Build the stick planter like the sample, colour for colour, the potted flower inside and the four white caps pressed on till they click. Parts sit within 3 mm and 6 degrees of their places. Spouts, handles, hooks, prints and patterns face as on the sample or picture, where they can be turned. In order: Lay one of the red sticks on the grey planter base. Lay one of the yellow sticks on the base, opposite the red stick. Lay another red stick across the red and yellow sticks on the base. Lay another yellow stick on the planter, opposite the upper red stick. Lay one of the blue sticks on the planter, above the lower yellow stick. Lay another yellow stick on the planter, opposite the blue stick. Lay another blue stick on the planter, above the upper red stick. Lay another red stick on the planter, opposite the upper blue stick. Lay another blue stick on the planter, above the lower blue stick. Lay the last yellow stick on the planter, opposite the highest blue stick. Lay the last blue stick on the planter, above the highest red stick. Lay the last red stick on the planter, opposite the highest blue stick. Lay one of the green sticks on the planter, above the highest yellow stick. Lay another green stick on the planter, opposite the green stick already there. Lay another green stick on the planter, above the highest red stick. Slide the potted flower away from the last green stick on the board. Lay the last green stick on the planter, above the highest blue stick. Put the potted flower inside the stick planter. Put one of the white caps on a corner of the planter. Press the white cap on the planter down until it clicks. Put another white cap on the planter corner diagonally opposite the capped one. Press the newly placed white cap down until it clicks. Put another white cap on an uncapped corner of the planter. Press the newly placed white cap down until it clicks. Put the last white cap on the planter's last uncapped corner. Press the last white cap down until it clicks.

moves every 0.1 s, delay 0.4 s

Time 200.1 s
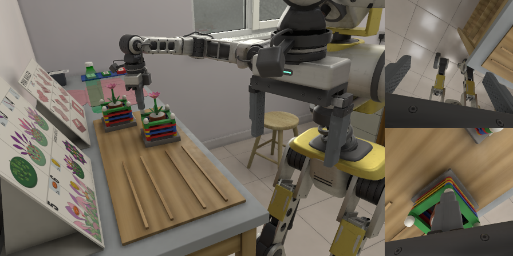C526 R450588481500600500513500599000e504547527 L533553339500600500438500578110e603507326

hold
hold
R500505500
R500514500
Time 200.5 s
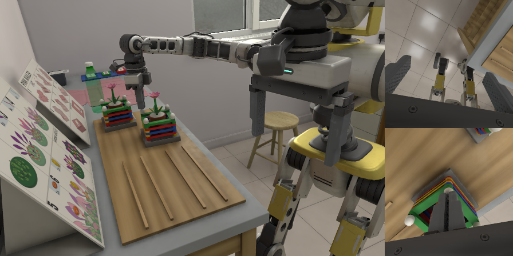C526 R450588481500600500513500599019e504547527 L533553339500600500438500578110e603507326

R500515500
R500508500
hold
hold
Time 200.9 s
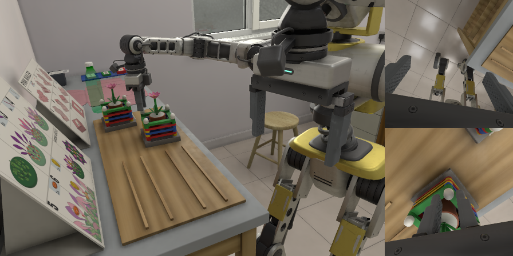C526 R450589481500600500513500599023e504548527 L533553339500600500438500578110e603507326

R500500500500500500477
hold
hold
hold
hold
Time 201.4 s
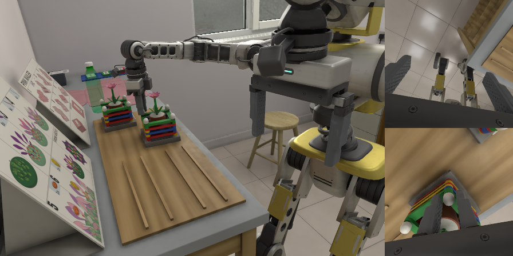C526 R450593481500600500513500599023e504551527 L533553339500600500438500578110e603507326

hold
R500499500
hold
hold
R500499500500500500517
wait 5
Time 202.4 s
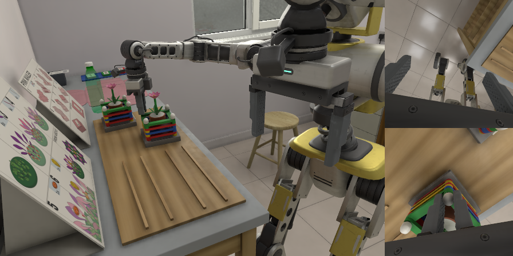C526 R450593481500600500513500599027e504551527 L533553339500600500438500578110e603507326

R500492502
R501478505
R502473506
R503482507
R503491508
R502493508
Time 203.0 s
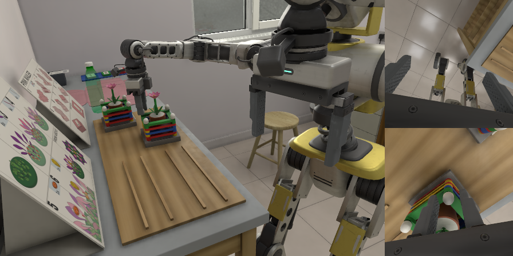C526 R450591481500600500513500599032e504550527 L533553339500600500438500578110e603507326

R502492507
R503492507
R503493508e502501502
R502493509e504497504
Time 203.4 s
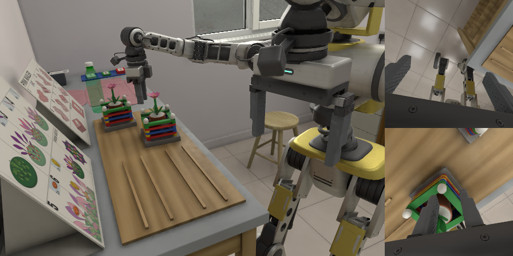C526 R451583484500600500514500599032e504552527 L533553339500600500438500578110e603507326

R502493508e503492504
R502493508e504492505
R503493507e504493505
R502492507e504493505
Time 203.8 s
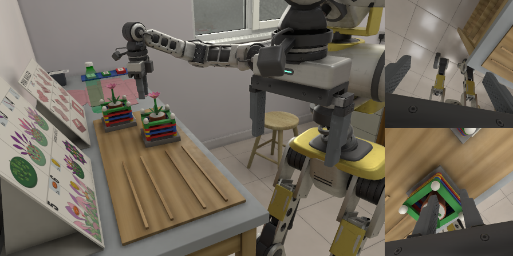C526 R452579488500600500513500599032e505555527 L533553339500600500438500578110e603507326

R502493507e504493504 Le500499500
R502494507e504494504 Le500500501
R502496506e503497503
R502496505e503497503 Le500499501
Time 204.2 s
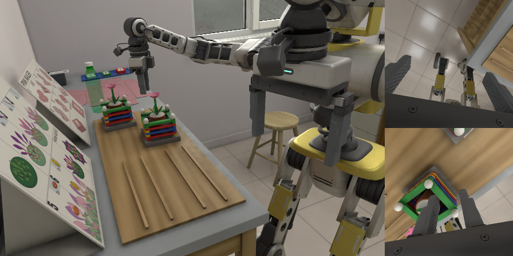C526 R454576491500600500513500599032e507552529 L533553339500600500438500578110e603507326

R501497504e502498502
Re501499501
hold
hold
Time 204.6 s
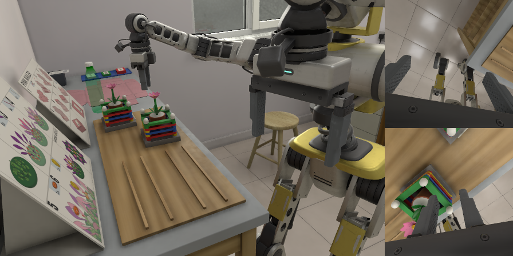C526 R455574494500600500513500599032e508550531 L533553339500600500438500578110e603507326

hold
hold
hold
hold
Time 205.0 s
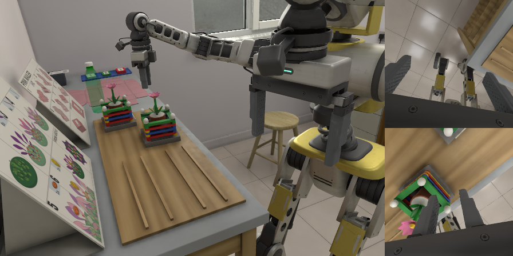C526 R455573495500600500513500599032e509549531 L533553339500600500438500578110e603506326

hold
hold
hold
hold
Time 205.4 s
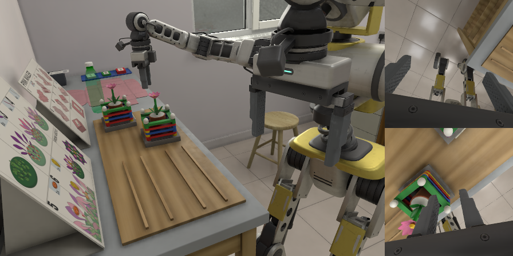C526 R455573495500600500513500599032e509549531 L533553339500600500438500578110e603506326

hold
hold
hold
hold
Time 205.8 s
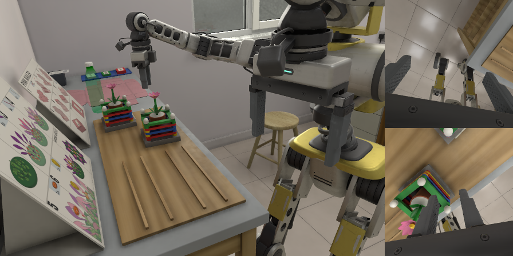C526 R455573495500600500513500599032e509549531 L533553339500600500438500578110e603506326

done
